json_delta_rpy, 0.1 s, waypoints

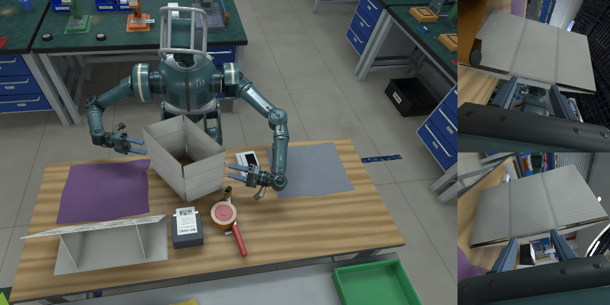R 371 -209 142, 32 95 -1, 0 1 100, 60. L 519 177 145, -34 -94 0, 1 -1 100, 60. Base. Camera 1208 51 1167, -61 10 -79, 9 99 5

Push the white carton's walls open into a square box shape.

{"right": {"rotation": {"roll": 0.0, "pitch": 0.1, "yaw": -0.9}}, "left": {"position": {"x": -0.2, "y": -2.0, "z": 0.0}, "rotation": {"roll": -0.1, "pitch": -0.1, "yaw": -0.6}}, "base": {"forward": 0.2, "left": 0.0, "turn_left": 0.0}}
